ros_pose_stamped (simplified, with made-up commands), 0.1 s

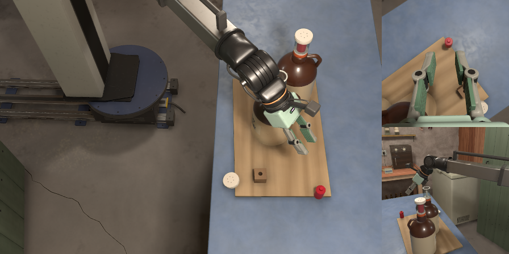R 727 -783 211, 54 -35 -77, -53 -85 1, 29. Base. Camera 559 -1303 1173, -10 50 -86, 99 7 -7
pose: {position: {x: 0.7274, y: -0.7826, z: 0.2108}, orientation: {x: 0.903, y: -0.260, z: 0.327, w: 0.100}}
gripper: {position: 0.0291}
base: {forward: 0.0000, left: 0.0000, turn_left: 0.000}

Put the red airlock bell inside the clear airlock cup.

pose: {position: {x: 0.7591, y: -0.8164, z: 0.1557}, orientation: {x: 0.956, y: -0.183, z: 0.223, w: 0.043}}
